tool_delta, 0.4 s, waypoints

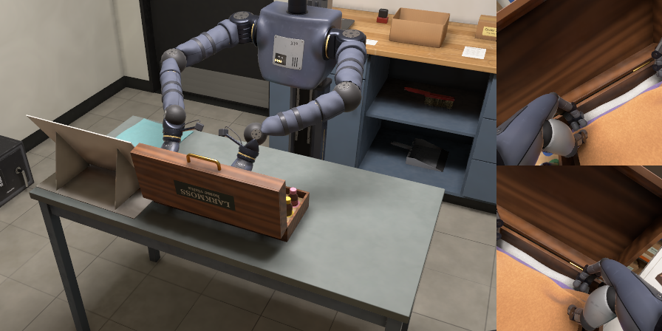R -255 1022 1431, 16 98 -7, -43 0 -90, 30, tips 15 24 124, 24 69 125, 6 69 125, -10 40 66, -21 39 59. L -78 1023 1347, -16 98 7, 43 0 90, 3, tips 16 -40 122, 23 -58 124, 6 -58 124, -10 -42 58, -22 -42 52. Base. Camera 1885, -1 56 83, 100 1 0

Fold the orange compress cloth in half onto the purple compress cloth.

R500500500500500500501t500500500i500500500m500500500r500500500l500500500 L500500500500500500518t499512502i501493501m501493501r500501506l501503506 B500500499
